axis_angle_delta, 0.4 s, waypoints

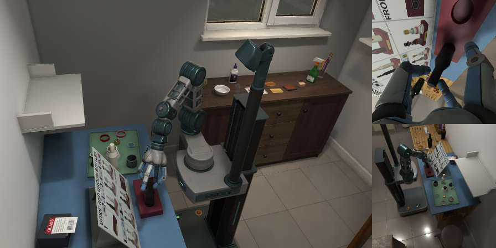R 340 118 166, 30 50 -81, -85 53 1, 30, tips 0 -24 157, 99 0 155, 0 25 157, -100 0 155. Base. Camera 542 1027 1211, -28 -75 -60, -95 29 8

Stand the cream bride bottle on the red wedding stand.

position: 0.0 0.0 0.0; rotation: -0.16 -0.99 -0.06 0.5; gripper: 4.4; thumb: 0.0 -0.7 0.1; index: 2.3 0.0 -1.5; middle: 0.0 0.6 0.0; ring: -2.2 0.0 -1.5
base: 0.0 0.0 0.0
